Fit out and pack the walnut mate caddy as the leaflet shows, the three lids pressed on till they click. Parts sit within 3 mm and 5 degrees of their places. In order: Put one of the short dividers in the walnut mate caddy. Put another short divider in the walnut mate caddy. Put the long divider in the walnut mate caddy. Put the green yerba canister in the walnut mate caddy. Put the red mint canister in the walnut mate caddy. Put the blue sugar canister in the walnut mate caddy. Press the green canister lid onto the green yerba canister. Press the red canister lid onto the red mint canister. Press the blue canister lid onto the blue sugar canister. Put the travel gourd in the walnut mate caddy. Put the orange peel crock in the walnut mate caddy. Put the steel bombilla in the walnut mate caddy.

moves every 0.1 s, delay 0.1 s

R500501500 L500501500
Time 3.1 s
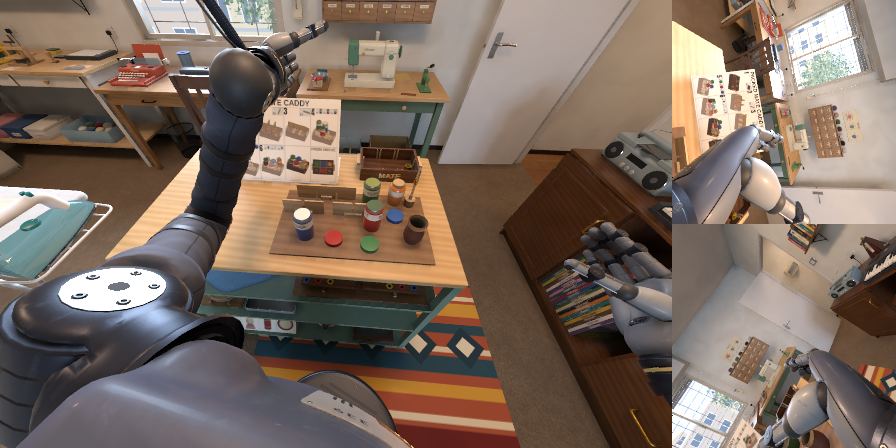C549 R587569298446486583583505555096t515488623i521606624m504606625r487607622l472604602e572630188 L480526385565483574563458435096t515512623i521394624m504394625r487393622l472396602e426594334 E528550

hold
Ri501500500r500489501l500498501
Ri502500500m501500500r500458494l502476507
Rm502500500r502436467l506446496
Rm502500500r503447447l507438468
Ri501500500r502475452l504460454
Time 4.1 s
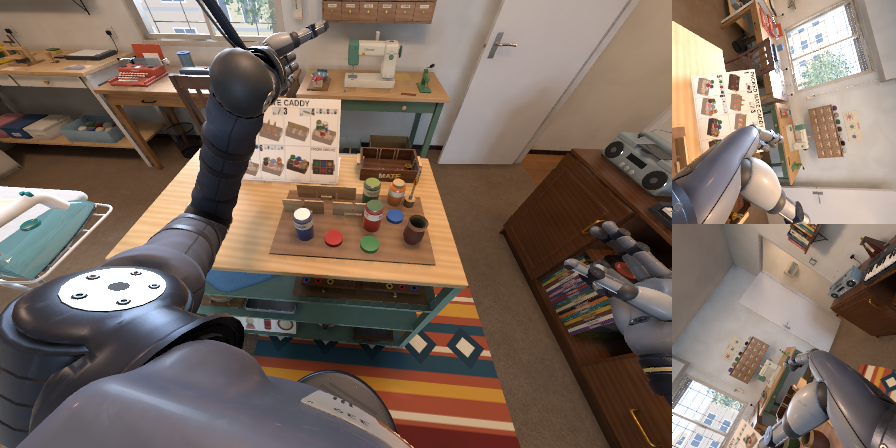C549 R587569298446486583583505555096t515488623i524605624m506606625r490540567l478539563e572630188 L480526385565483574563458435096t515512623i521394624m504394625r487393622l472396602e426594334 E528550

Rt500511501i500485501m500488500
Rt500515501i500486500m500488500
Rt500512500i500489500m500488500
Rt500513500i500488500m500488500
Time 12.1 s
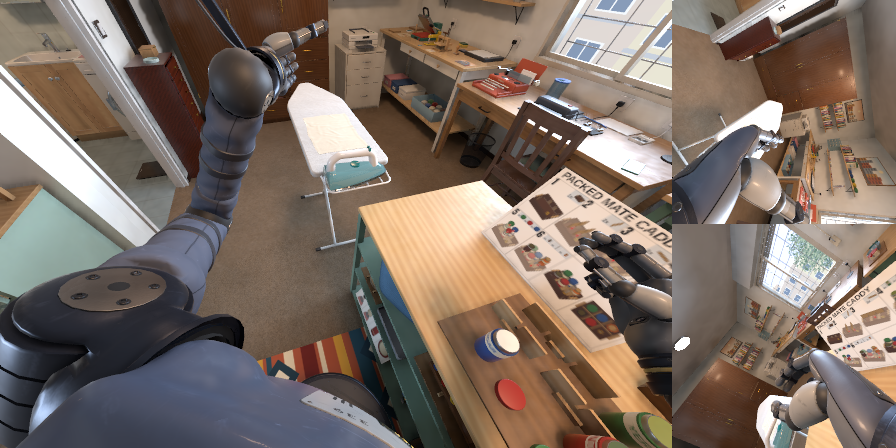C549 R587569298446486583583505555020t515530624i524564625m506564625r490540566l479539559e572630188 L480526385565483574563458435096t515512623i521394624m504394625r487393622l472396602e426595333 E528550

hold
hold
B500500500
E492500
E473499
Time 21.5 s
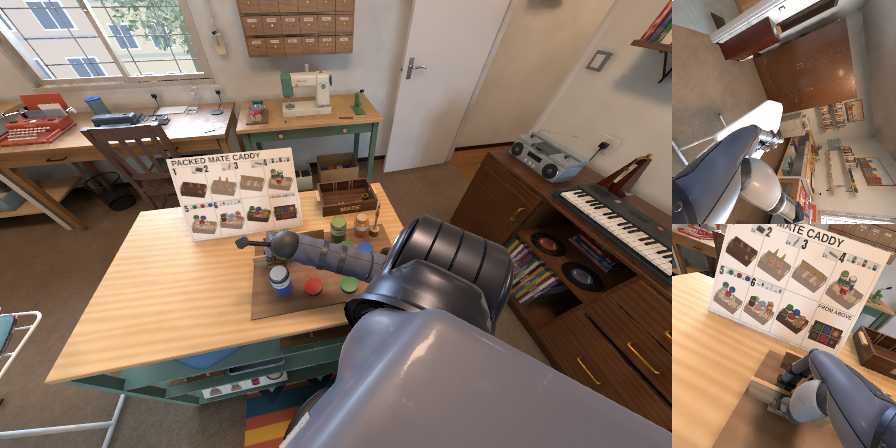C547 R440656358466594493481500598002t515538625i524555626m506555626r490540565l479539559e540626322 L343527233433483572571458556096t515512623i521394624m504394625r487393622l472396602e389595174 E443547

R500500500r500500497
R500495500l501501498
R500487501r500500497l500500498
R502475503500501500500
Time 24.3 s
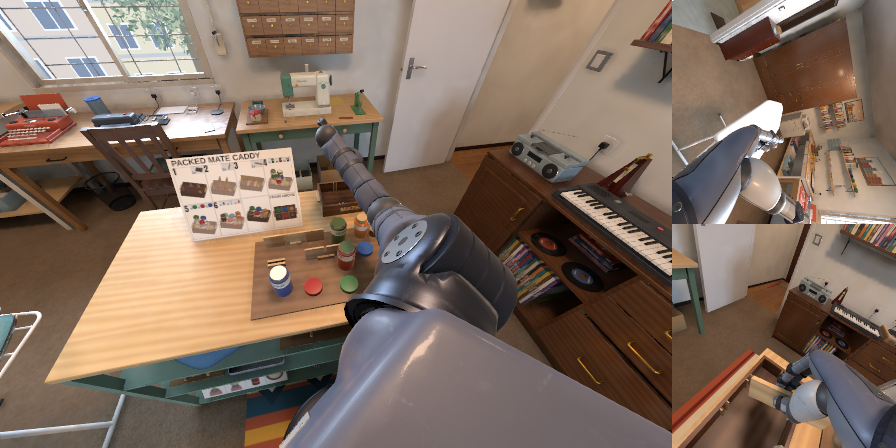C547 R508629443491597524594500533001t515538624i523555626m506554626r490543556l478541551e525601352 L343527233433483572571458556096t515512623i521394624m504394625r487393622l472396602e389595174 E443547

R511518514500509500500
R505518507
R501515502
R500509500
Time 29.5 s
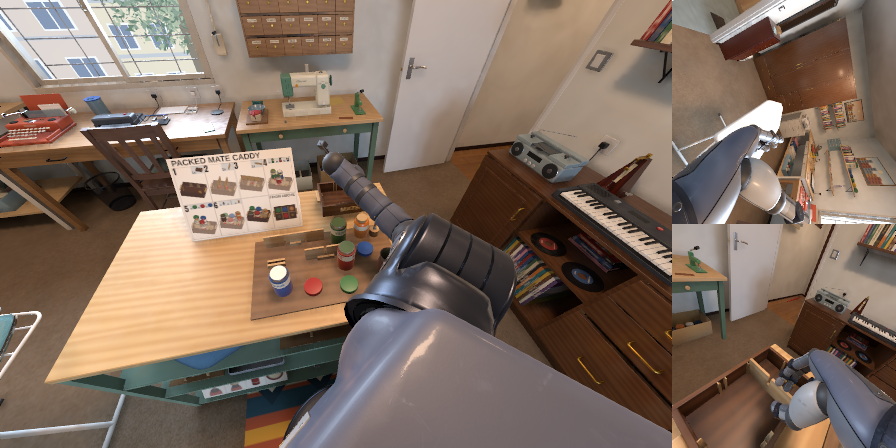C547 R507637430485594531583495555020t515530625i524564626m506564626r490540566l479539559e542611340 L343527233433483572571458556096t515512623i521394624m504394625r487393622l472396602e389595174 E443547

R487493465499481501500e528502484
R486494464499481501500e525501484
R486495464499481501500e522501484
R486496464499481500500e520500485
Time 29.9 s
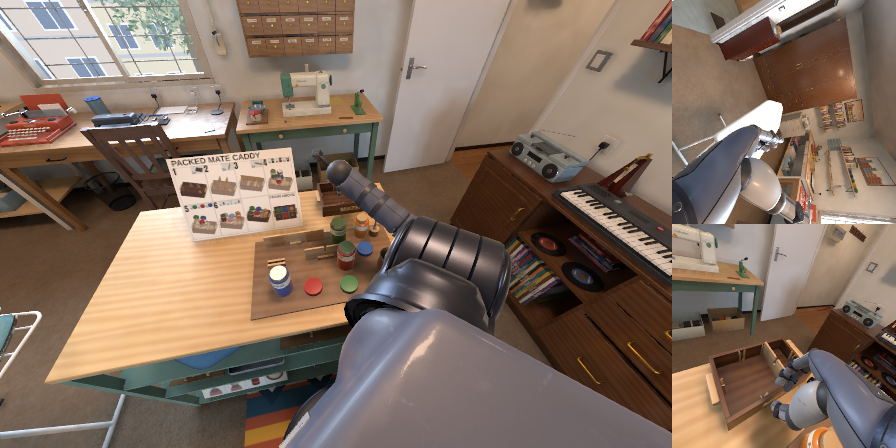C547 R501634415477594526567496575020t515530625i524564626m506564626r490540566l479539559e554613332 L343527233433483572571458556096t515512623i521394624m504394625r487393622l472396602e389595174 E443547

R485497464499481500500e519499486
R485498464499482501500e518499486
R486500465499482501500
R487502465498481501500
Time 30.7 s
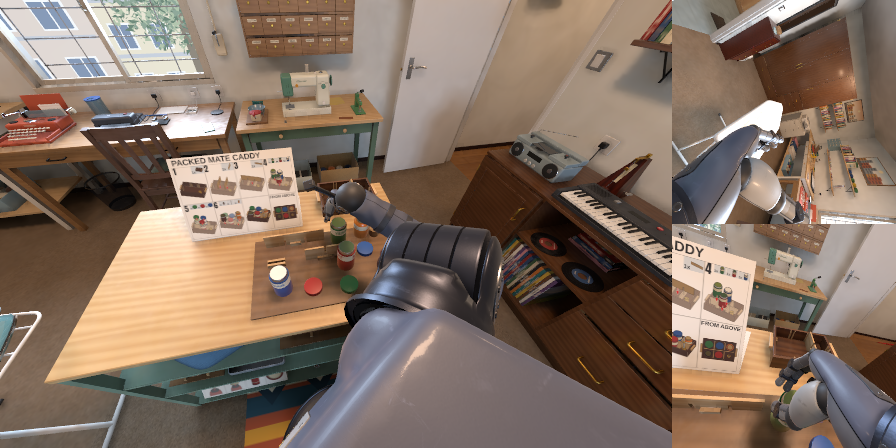C547 R487633381467594505512498599020t515530625i524564626m506564626r490540566l479539559e569613319 L343527233433483572571458556096t515512623i521394624m504394625r487393622l472396602e389595174 E443547

R488514470499482500500
R489519475498484501500
R491522481498486501500
R495521489500492500500
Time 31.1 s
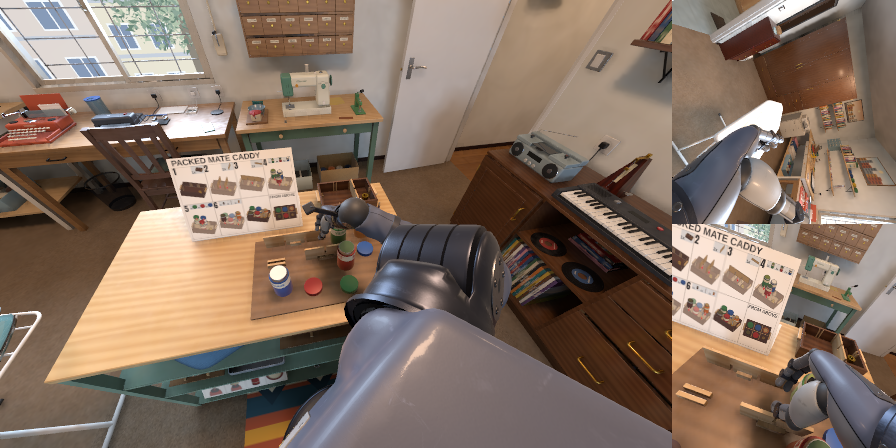C547 R482639369466594495486500599020t515530625i524564626m506564626r490540566l479539559e575611314 L343527233433483572571458556096t515512623i521394624m504394625r487393622l472396602e389595174 E443547

R498517494500497500500
R500510498
hold
hold
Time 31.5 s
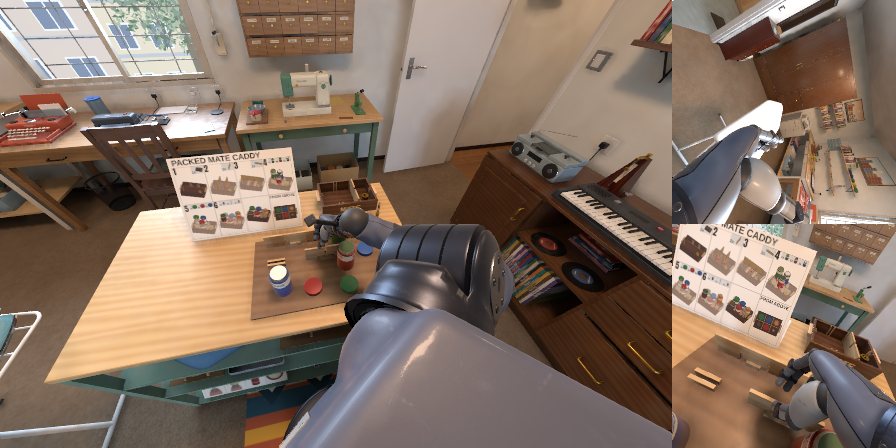C547 R481645366467594493481500598020t515530625i524564626m506564626r490540566l479539559e576611312 L343527233433483572571458556096t515512623i521394624m504394625r487393622l472396602e389595174 E443547

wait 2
R500507500
R500514500
R500520500
R501523500t500505500i500495500m500495500e500502494
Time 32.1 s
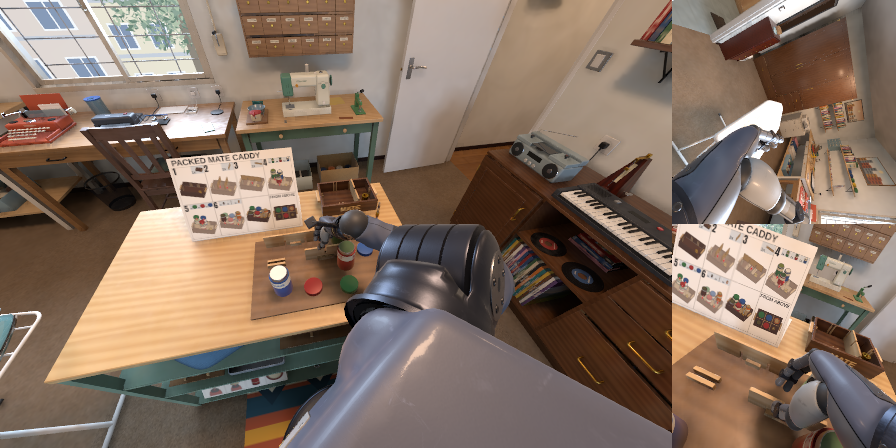C547 R481648366467594493481500598020t515530625i524564626m506564626r490540566l479539559e575612310 L343527233433483572571458556096t515512623i521394624m504394625r487393622l472396602e389595174 E443547

R501519500i500494500m500494500e500501496
R500512500t500505500i500494500m500494500
R500506500t500505500i500494500m500494500
Rt500505500i500494500m500494500
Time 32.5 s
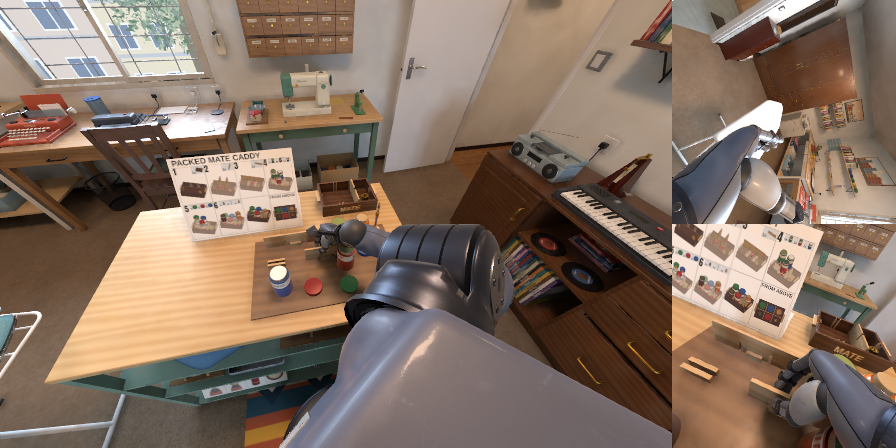C547 R482655366467594493481500598011t515533625i524560626m506560626r490540566l479539559e575613308 L343527233433483572571458556096t515512623i521394624m504394625r487393622l472396602e389595174 E443547

Rt500505500i500494500m500494500
R500501500t500501499m500498499
Rt501506498i499497499m500497498r500500499
Rt501511496i499496498m499496497r500500497l500500498
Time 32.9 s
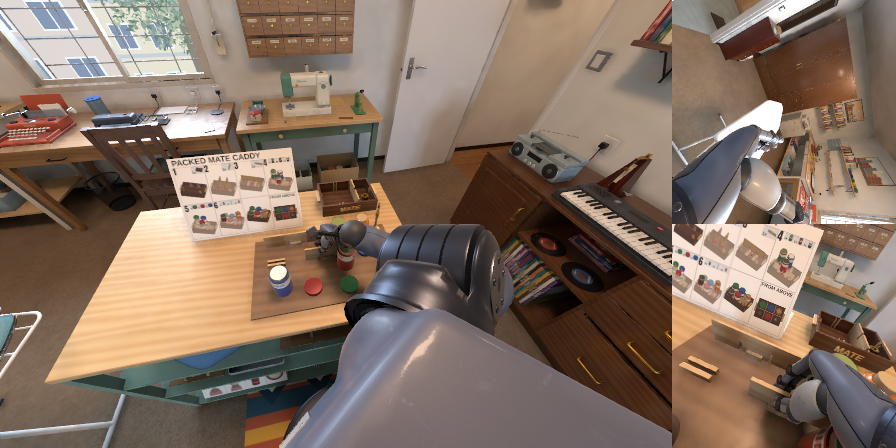C547 R482656366467594493481500598003t515536625i524554626m506554627r490540566l479539559e575614308 L343527233433483572571458556096t515512623i521394624m504394625r487393622l472396602e389595174 E443547

Rt501514495i499496497m499495497l501500497
Rr500500497
Ri499494498m500494497r500500497l501501497
Rt501512496i498493498r500500497
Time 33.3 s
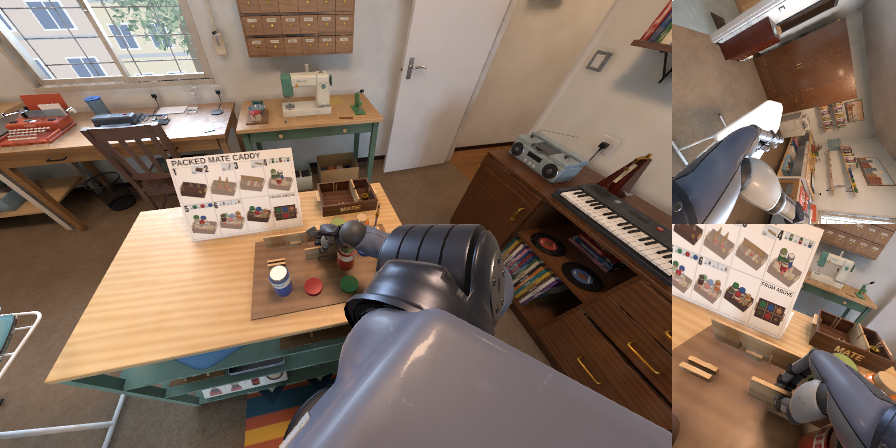C547 R482656366467594493481500598002t515538624i524555625m506554625r490540563l479539557e575614308 L343527233433483572571458556096t515512623i521394624m504394625r487393622l472396602e389595174 E443547

R500500500r500500497l500500498
R500495500r500500497l500500498
R500487500
R500474502r500501497l500501498
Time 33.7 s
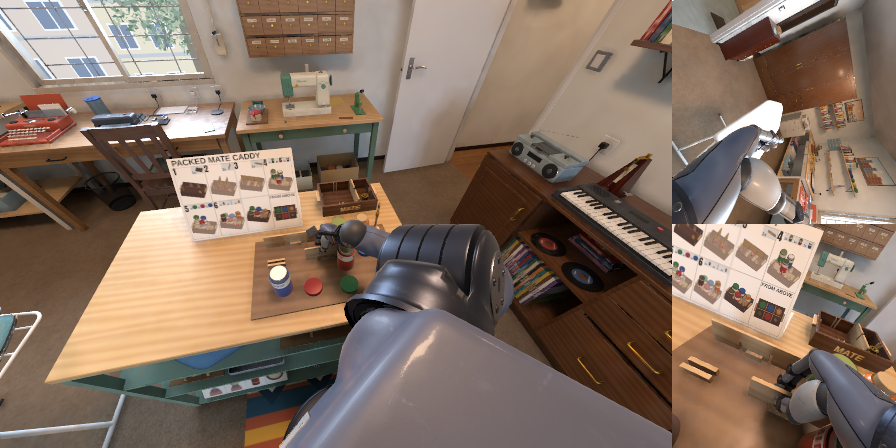C547 R482655366467594493481500598001t515538624i524554626m506554625r490540560l479539554e575613308 L343527233433483572571458556096t515512623i521394624m504394625r487393622l472396602e389595174 E443547

R501462504500501500500
R502456509500507500500e498491520
R503454516500512499500r500501499l500501499e492494526
R504459523500516499500e485497529
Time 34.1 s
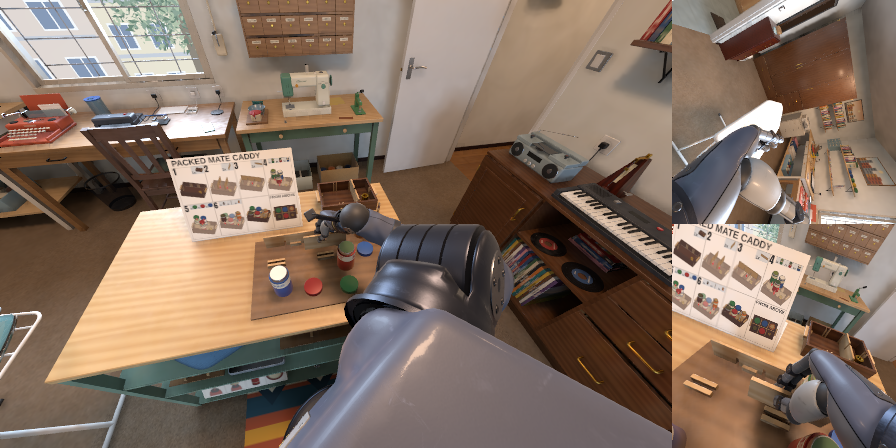C547 R482639369466594495485500599001t515538624i524554626m506554625r490541557l479540552e575610314 L343527233433483572571458556096t515512623i521394624m504394625r487393622l472396602e389595174 E443547

R505467528500518499500e482497529
R506476530500518499500r499501499l500501499e481495528
R506482531500518498500
R506487532500518498500
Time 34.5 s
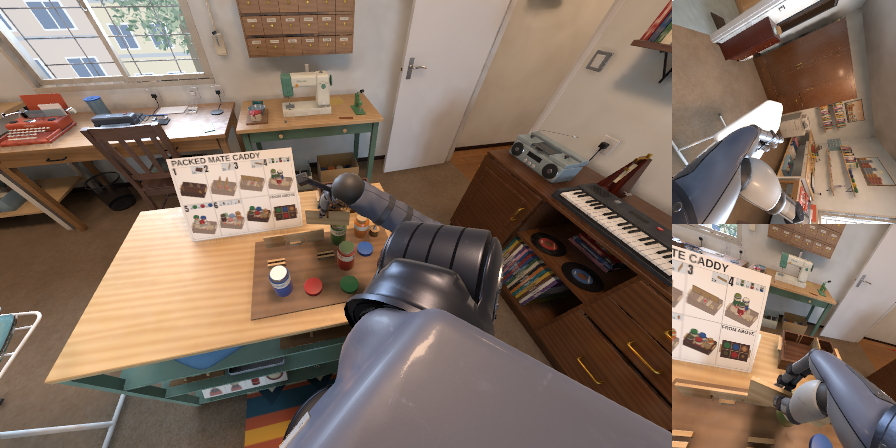C547 R484624380467594503511500599001t515538624i524554626m506554625r490542557l478541551e568609326 L343527233433483572571458556096t515512623i521394624m504394625r487393622l472396602e389595174 E443547

R506490532500518499500
R506493533499518499500
R506496533499518499500
R506499533500518499500e481490521
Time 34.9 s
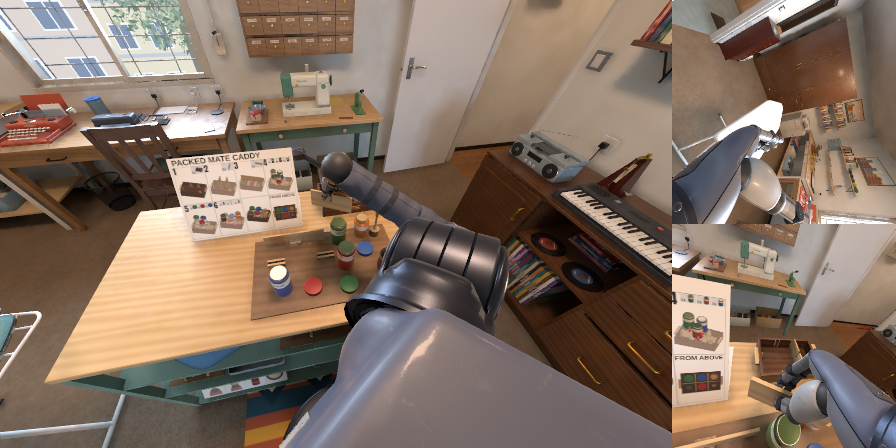C547 R487619395471595511538501593001t515538624i524554626m506554625r490542556l478542551e560607336 L343527233433483572571458556096t515512623i521394624m504394625r487393622l472396602e389595174 E443547

R505501533500518498500
R506502534500518498500
R506504533499518499500
R505506533499517500500
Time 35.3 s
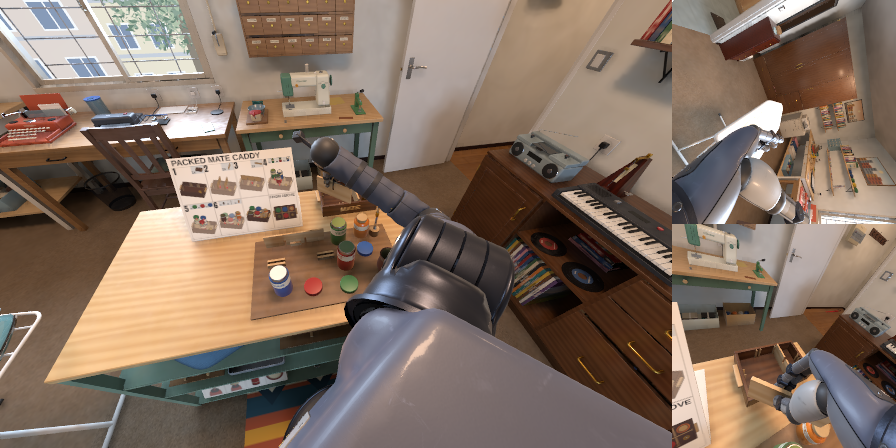C547 R490618410477596518562500579001t515538624i524554626m506554625r490542556l478542551e551603344 L343527233433483572571458556096t515512623i521394624m504394625r487393622l472396602e389595174 E443547

R505507533500517499500
R506509533500518499500
R505511532500518499500
R505513532499518499500
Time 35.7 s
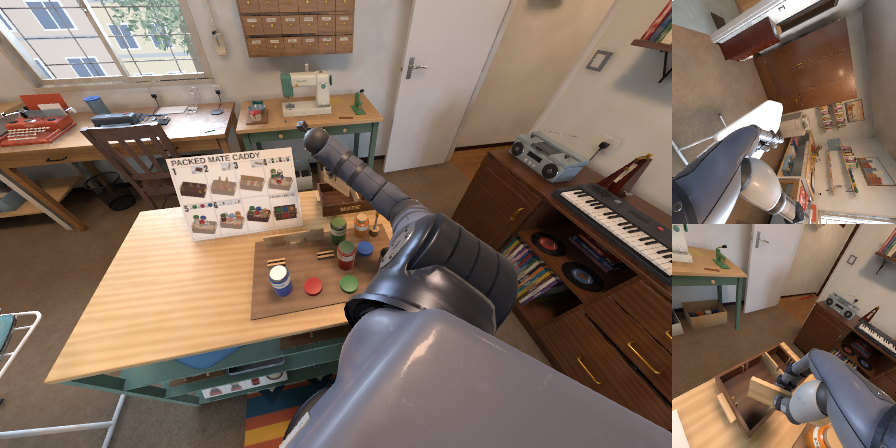C547 R493621423483596521578501562001t515538624i524554626m506554625r490542556l478542551e539602349 L343527233433483572571458556096t515512623i521394624m504394625r487393622l472396602e389595174 E443547

R505515531499518500500
R504518530500518500500
R503520528500517500500
R503522522500514499500
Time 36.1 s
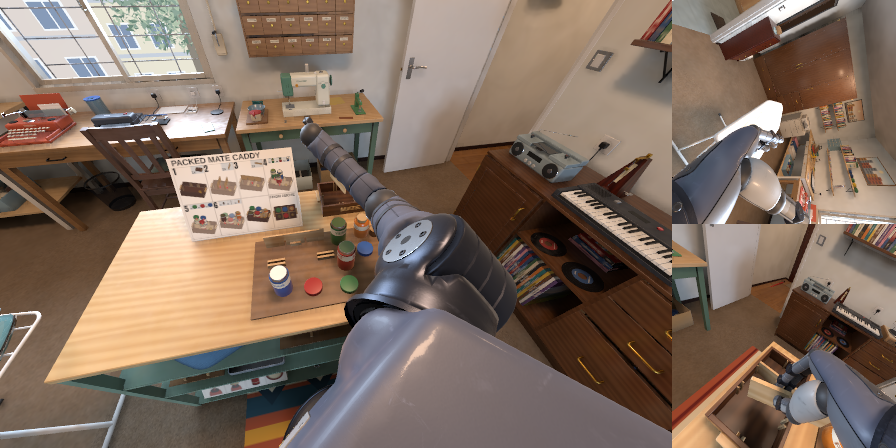C547 R496627439490597523594501535001t515538624i524554626m506554625r490542556l478542551e523597354 L343527233433483572571458556096t515512623i521394624m504394625r487393622l472396602e389595174 E443547

R502523514500510499500
R500521507500505500500
R499517502
R500510500
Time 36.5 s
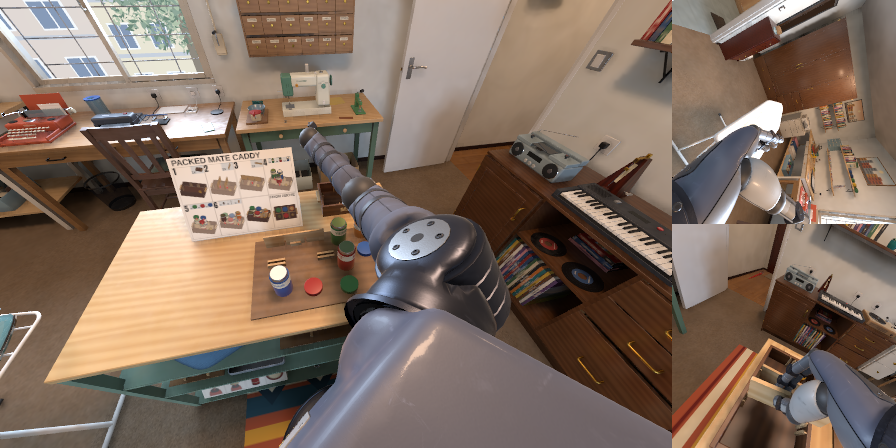C547 R497636446495597523598501519001t515538624i524554626m506554625r490542556l478542551e510591357 L343527233433483572571458556096t515512623i521394624m504394625r487393622l472396602e389595174 E443547

hold
hold
hold
hold
R500502500501501499500
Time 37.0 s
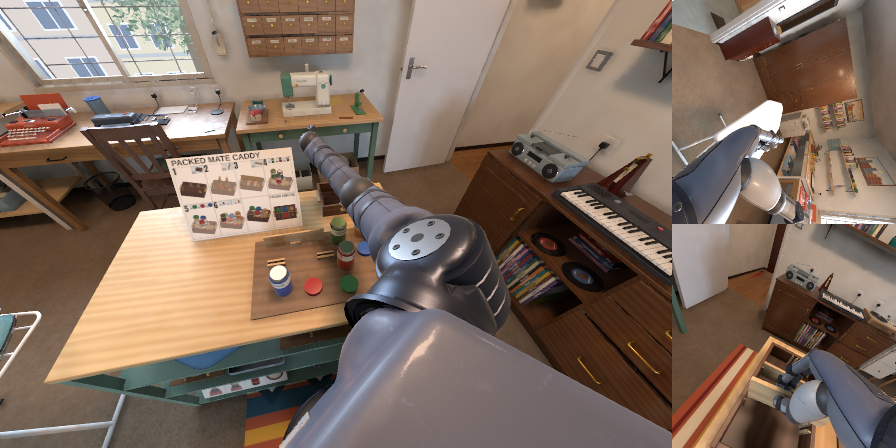C547 R497639446495597524598501519001t515538624i524554626m506554625r490542556l478542551e509591356 L343527233433483572571458556096t515512623i521394624m504394625r487393622l472396602e389595174 E443547

R500503500501501497500
R499503500501501497500
R498503500501502497500
R499505500501502497500
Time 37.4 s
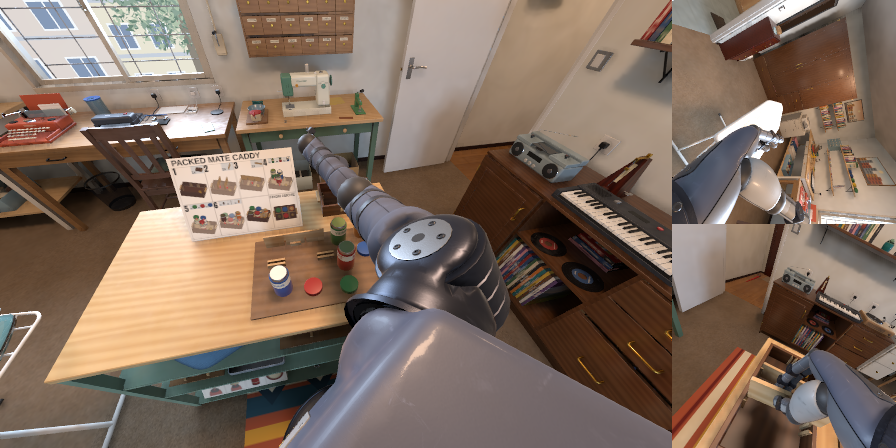C547 R497639446498597525598497518001t515538624i524554626m506554625r490542556l478542551e508591356 L343527233433483572571458556096t515512623i521394624m504394625r487393622l472396602e389595174 E443547

R499507499
R500508499500500499500
R500508501
R499506503
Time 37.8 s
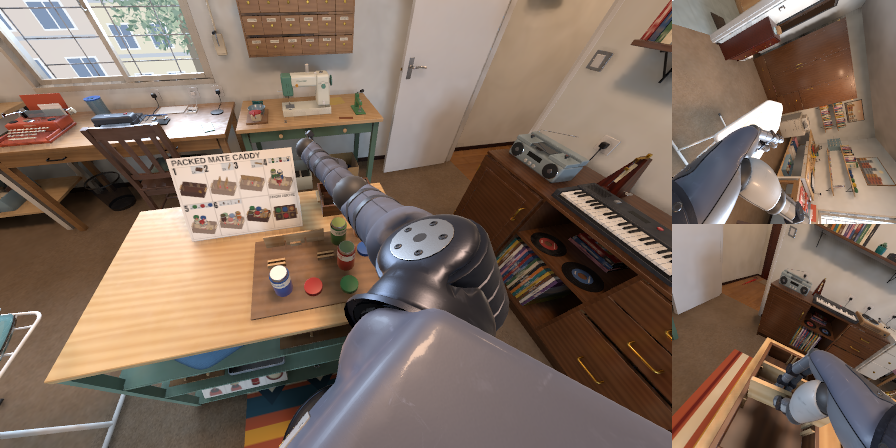C547 R497642446501597526598494516001t515538624i524554626m506554625r490542556l478542551e505590356 L343527233433483572571458556096t515512623i521394624m504394625r487393622l472396602e389595174 E443547

R499504504
R500503502501500500500
R500504500503500500500
R501508499504500501500
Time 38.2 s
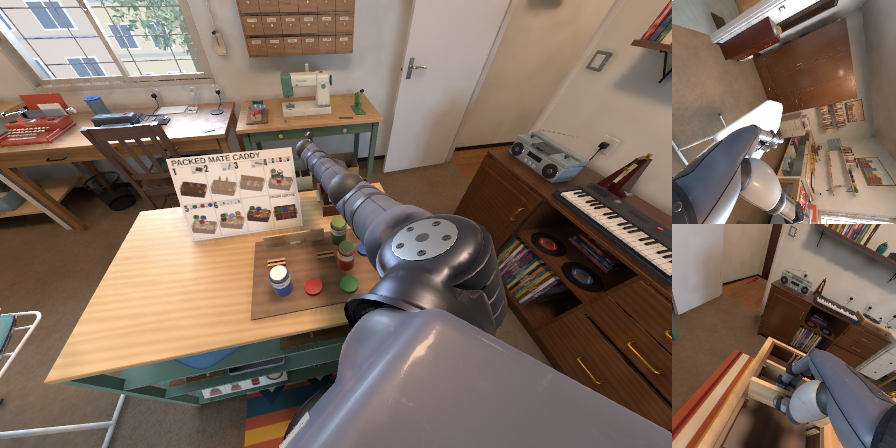C547 R496644447501596527598494516001t515538624i524554626m506554625r490542556l478542551e502588356 L343527233433483572571458556096t515512623i521394624m504394625r487393622l472396602e389595174 E443547

R501512498504500501500
R501517497504500501500t502512497m499494498r500501500
R500520497504500501500
R500520498
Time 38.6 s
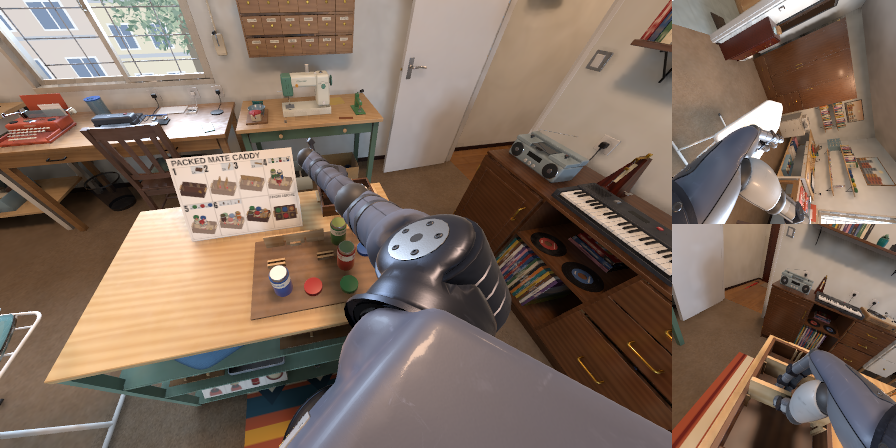C547 R497649446500595533599494516001t515538624i524554626m506554626r490542556l478542551e506594354 L343527233433483572571458556096t515512623i521394624m504394625r487393622l472396602e389595174 E443547

R500517499
R499512500
R499508500
hold
